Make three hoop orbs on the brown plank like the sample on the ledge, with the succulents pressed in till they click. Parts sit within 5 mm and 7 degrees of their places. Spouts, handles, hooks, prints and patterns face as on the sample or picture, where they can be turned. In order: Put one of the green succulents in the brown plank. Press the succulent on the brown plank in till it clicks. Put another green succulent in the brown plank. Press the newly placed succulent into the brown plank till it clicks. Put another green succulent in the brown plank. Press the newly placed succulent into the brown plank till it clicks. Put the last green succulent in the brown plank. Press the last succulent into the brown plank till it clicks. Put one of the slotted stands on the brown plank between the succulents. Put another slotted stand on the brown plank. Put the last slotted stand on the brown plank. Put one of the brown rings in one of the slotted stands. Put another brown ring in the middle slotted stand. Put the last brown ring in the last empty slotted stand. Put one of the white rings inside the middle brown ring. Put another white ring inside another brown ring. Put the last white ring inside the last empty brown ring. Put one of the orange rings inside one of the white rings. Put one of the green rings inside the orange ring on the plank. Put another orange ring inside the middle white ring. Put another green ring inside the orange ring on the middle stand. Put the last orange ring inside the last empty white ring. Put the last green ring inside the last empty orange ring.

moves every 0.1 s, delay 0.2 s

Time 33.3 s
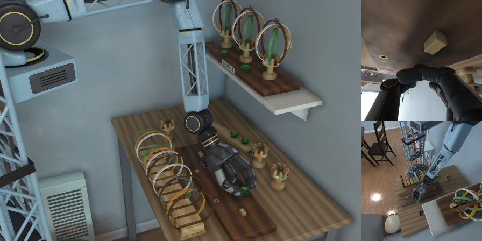C531 R550725508551570450567504574034t500488676i530475619m500546679r470531678e494567575

Rm500509500
Rt500492500m500506500
Rt500492502m500502500
Rt500494502m500500499
hold
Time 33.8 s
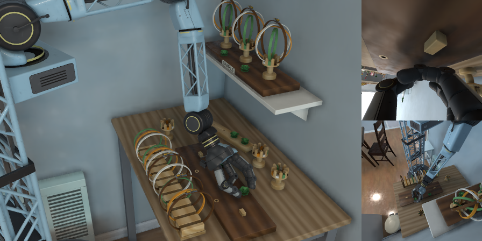C531 R550726508551570450567504574050t500482674i530475619m500555679r470531678e494567575

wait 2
R500495500
R500490500e497491504
R497485497
R493484493
R489488486500501500500
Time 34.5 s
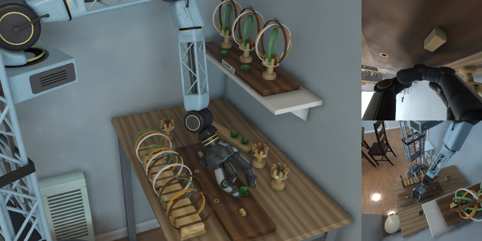C531 R550724508551570450567504574054t500477676i530475619m500555678r470531678e494566575

R487495483
R489502487
R492505491
R496507496
R498508498
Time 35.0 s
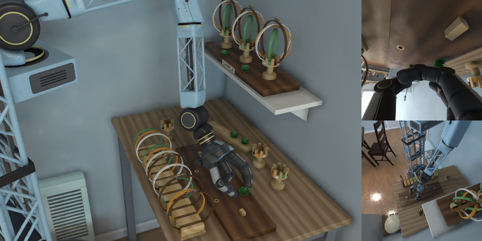C531 R545720502551570450567504574054t500477676i530475619m500555678r470531678e495561570

R500509500
R499511500
R499513500m500500501e500512505
R498515499e499514508
R498517499
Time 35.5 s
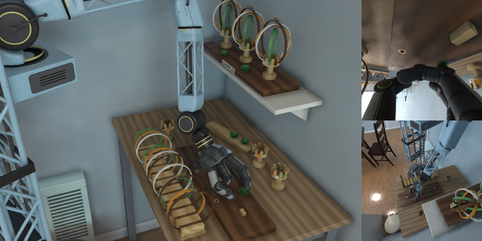C531 R545722502552569450568502574053t500477676i530475619m500554677r470531678e496563568

R498518499
hold
Rm500502502
hold
Rm500502502
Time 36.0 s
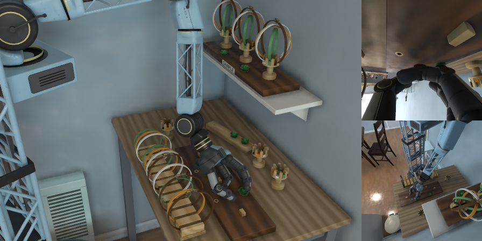C531 R545722502555568452568497573051t500477676i530475619m500552675r470531678e497564566

hold
R497513498
R497508498
R498500499
R498491499
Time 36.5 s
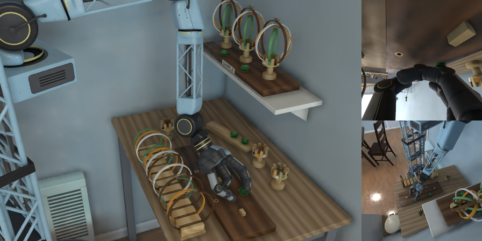C531 R545723502555569452568497573051t500477676i530475619m500552675r470531678e498564565

R499484501
R500479506498499503500
R499482517499498502500e488484521
R500487530499497501500
R501493543499496501500
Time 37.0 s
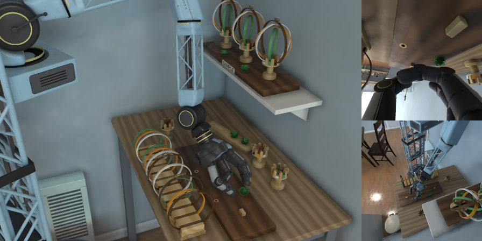C531 R544716503551570451567503574053t500477676i530475619m500554677r470531678e495558569

R501496551499496500500
R501498554500496500500
R501500556500495500500e477501539
R501500556500495500500
R501501556500495499500
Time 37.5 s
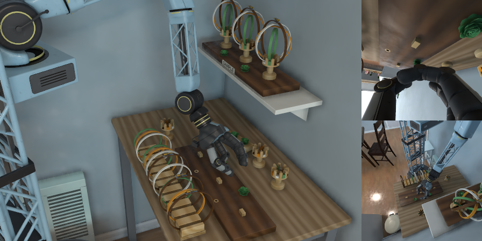C531 R545713526554570454562504579053t500477676i530475619m500554677r470531678e486554584

R501501556500495499500
R501502556500494500500e476505532
R502501556500494500500
R502501556500495500500
R502502555500495500500
